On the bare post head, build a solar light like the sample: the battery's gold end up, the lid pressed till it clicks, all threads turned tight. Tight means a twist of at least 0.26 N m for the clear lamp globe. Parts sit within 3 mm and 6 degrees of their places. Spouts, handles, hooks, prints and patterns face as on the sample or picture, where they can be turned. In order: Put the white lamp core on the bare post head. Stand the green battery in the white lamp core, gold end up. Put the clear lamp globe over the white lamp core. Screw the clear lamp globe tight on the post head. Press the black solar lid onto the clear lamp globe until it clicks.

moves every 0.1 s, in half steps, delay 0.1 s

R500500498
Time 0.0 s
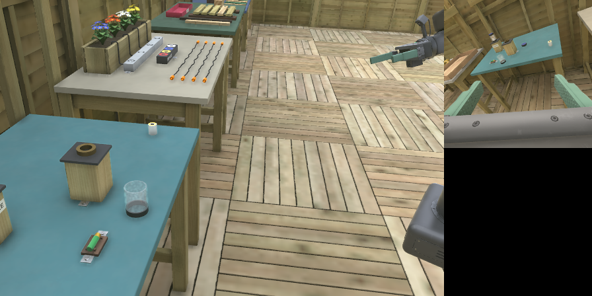C528 R628577544405522478486531594110e668502487

B502501500
B509503499
B519507499
B528510498
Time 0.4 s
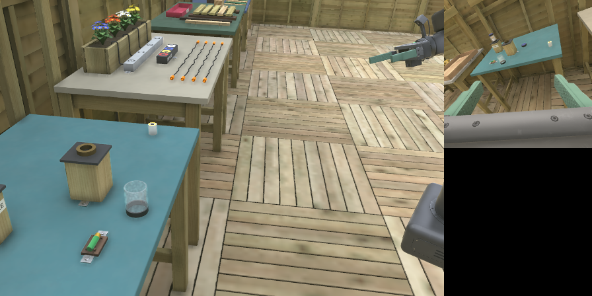C528 R626577545405522479486531594110e667502488

B536513497
B544515497
B551518497
R496500500 B557520496
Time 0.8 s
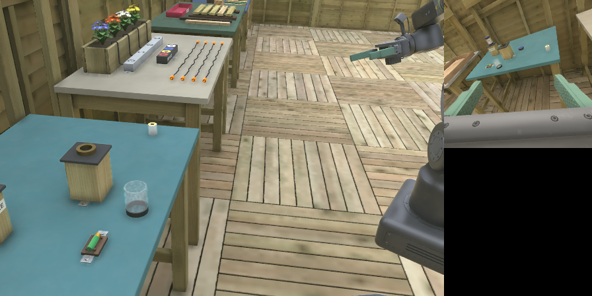C528 R610577551405522479487531594110e652502492

B561522495
B564523495
B565523496
B566523496
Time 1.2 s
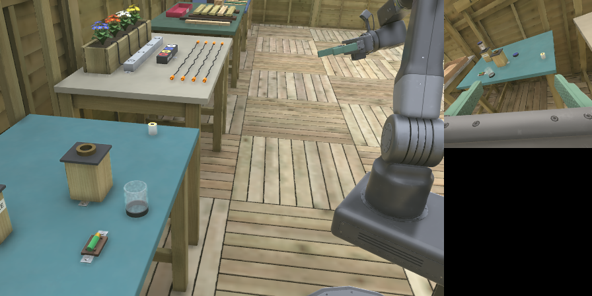C528 R585577560404522481488531594110e627502500

B565523495
B563522495
B559521496
B555520496
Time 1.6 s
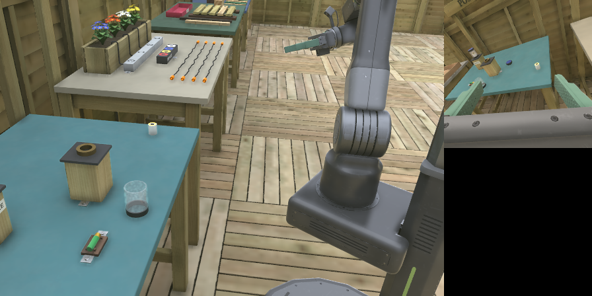C528 R558577570404522482489532594110e600502510

B549518496
B542515497
B534512498
B525509498
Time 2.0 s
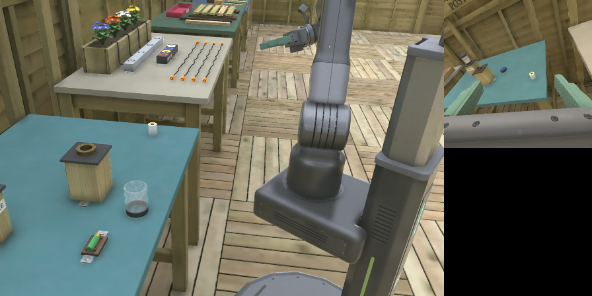C528 R539577577404522483490532594110e579502517

B516506499
hold
hold
hold
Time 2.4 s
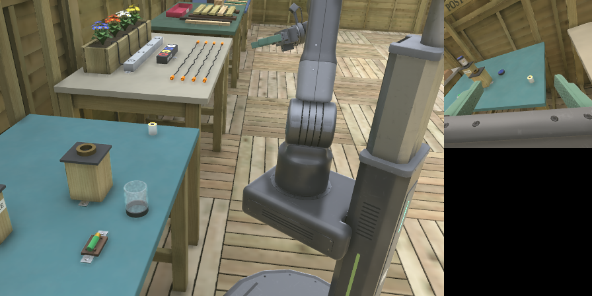C528 R534577579404522483491532594110e572502520

hold
hold
hold
hold
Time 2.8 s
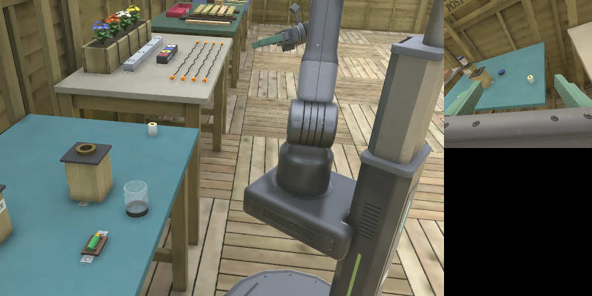C528 R534577579404522483491532594110e572502520

R486512502504500498500
R469526507507502493500
R445548512511504487500
R427566512516504482500
R417576509518504480500
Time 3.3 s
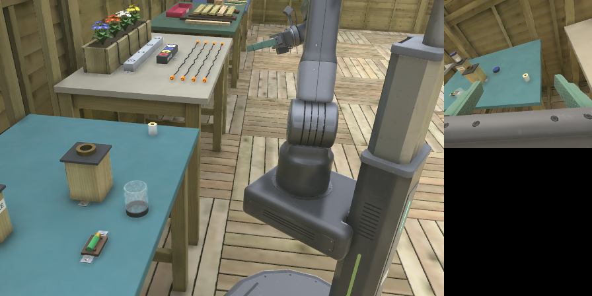C528 R528583581405528485493528596110e569502521

R416578507520506480500
R416580505520506480500
R416580503520506480500
R418576501518506480500
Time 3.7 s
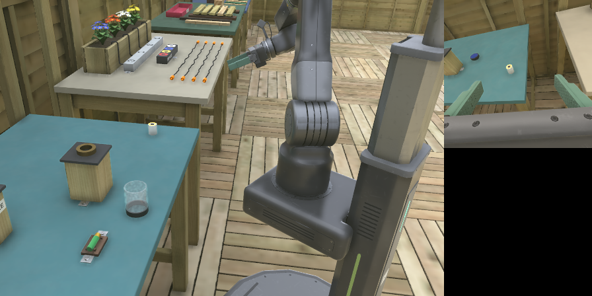C528 R510599583410542493499515599110e561504524

R421570499518506480500
R439554497514504484500
R461534494511504491500
R481516496506502495500
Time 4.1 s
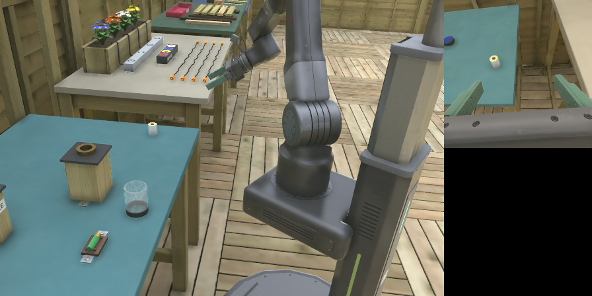C528 R495613583416554501504503600110e551506527

R494504497
hold
hold
hold
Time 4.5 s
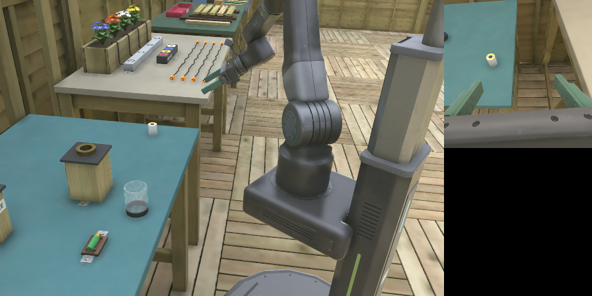C528 R492616583417556504505500600110e550506527

hold
R502496496
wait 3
R487506493500502500500
R472514485500504500460
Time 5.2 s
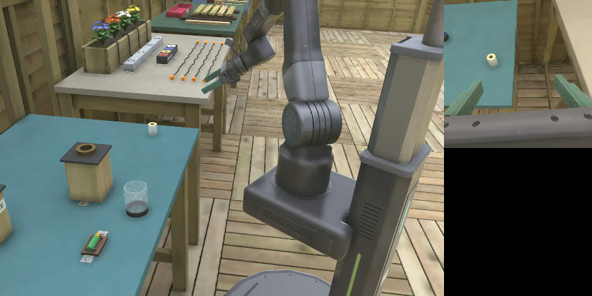C528 R492616583417556504505500600110e550506527

R448526469500508500460
R431532457500510500460
R418538447500512500460
R413538443500514500475
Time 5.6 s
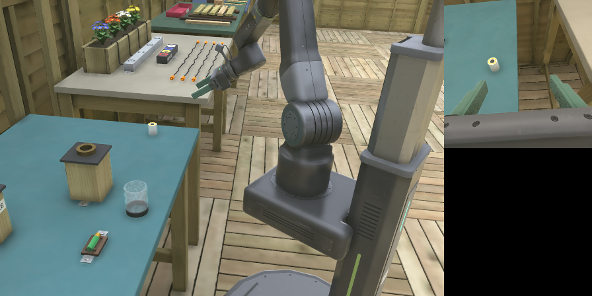C528 R482621577418556508510500600084e544507527

R413540441500514500500
R415542441500512500500
R420546446500512500500
R428546454500512500500
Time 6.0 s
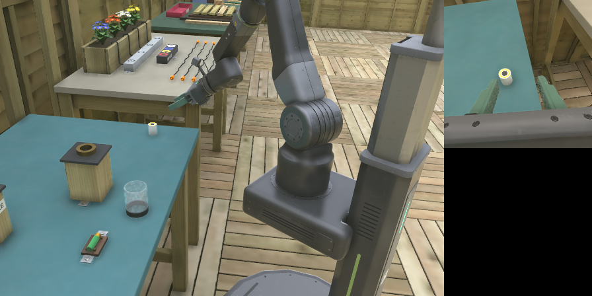C528 R465629567419556515519500598059e532510526

R451538471500508500500
R474526487500504500500
R492512497
hold
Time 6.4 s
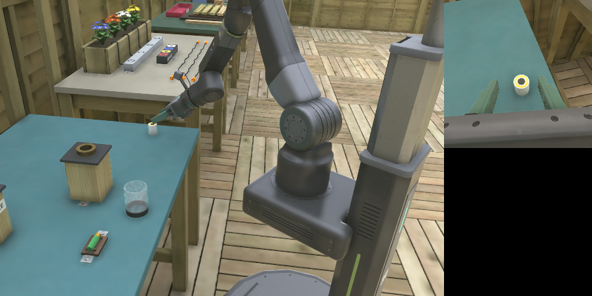C528 R452639559421557521526500597059e522515528

hold
hold
R496508504
R489518511
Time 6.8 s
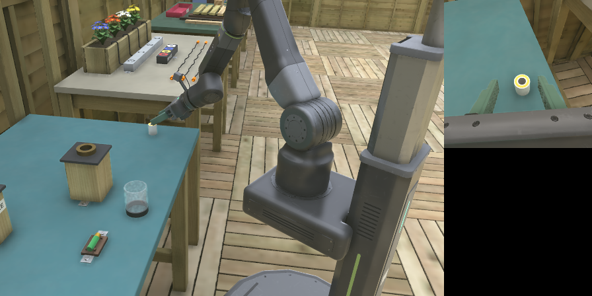C528 R452639559420557521526500597059e522516529

R479534514
R473542511500502500500
R479534506
R488518501
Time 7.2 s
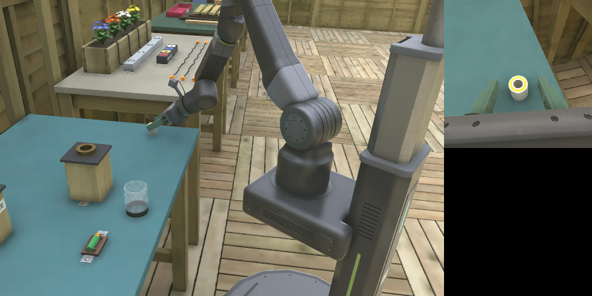C528 R448646562421557521526500596059e517522534

hold
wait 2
R502498500500500500465
hold
hold
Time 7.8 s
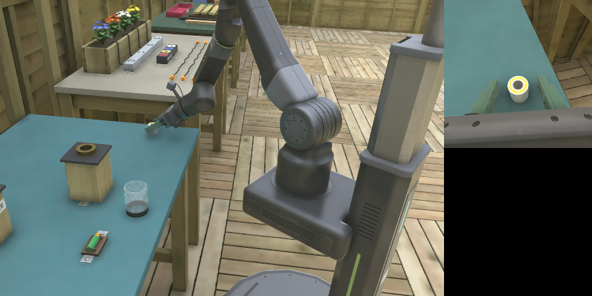C528 R446648562421557522527500596059e515524535

R500500498
hold
hold
hold
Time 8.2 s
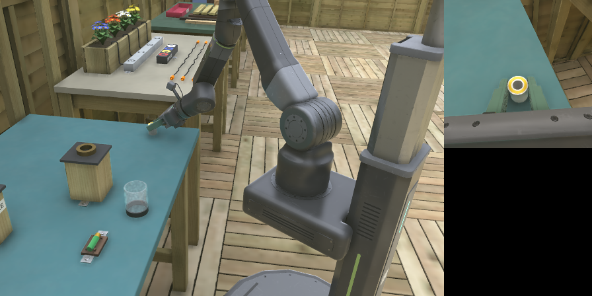C528 R446648562421557522527500596028e515524536

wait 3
R502486498
R499470494502498500500
R493446475502490500500
R484428449500482500500
R476424426500476500500
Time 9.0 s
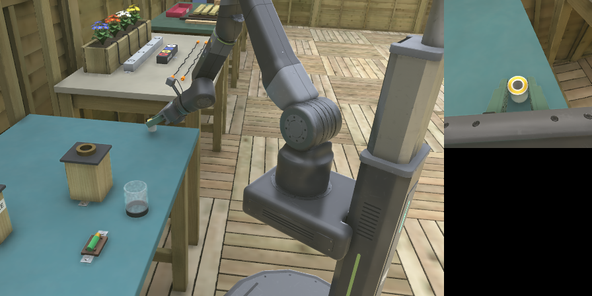C528 R445643560420557520524500597028e517520531

R470432409500474500500
R465440401500474500500
R465444399500474500500
R467448397500474500500
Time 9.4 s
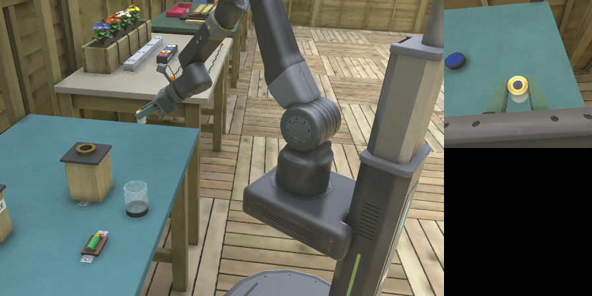C528 R439628542418557505506500600028e520509515

R466450395500472500500
R466454393500472500500
R466456393500474500500
R466460393498474500500
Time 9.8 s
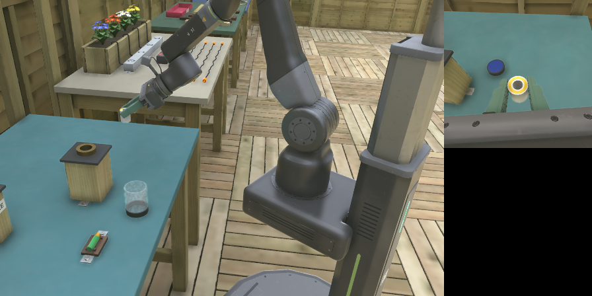C528 R432618520419557489486499599028e523504501

R466460393498474502500
R466464393500474502500
R468468391500474500500
R466474389500472500500
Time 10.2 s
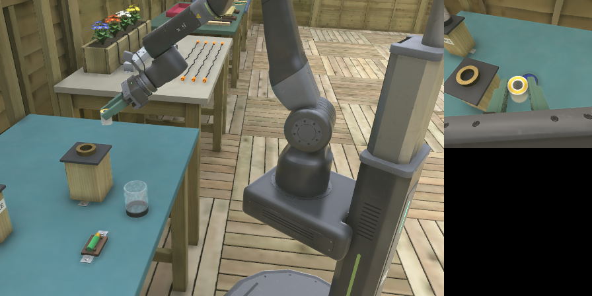C528 R425611500421557476470500595028e524502491

R466484391500474500500
R472504407500476500500
R480522426498480500500
R489526459498488500500
